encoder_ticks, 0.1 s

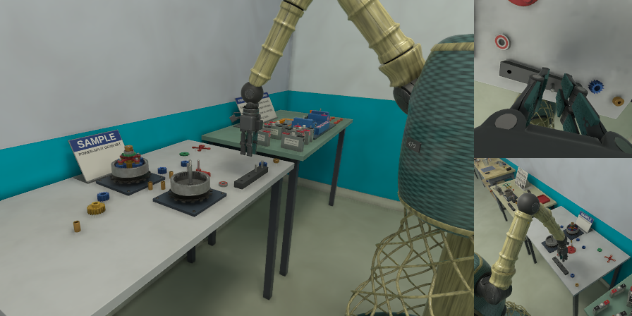R joints 144 10 -15 119 1 -22 13, 614 -400 114, 1 -1 -100, -53 -85 0, 24. Torso joints 634. Base. Camera 715 767 483, -4 -94 -33, -100 3 3
3683,2167,1880,3404,2057,1793,2199,24,634,0,0,2048

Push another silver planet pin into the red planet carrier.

3682,2172,1878,3429,2058,1816,2197,24,634,0,0,2048
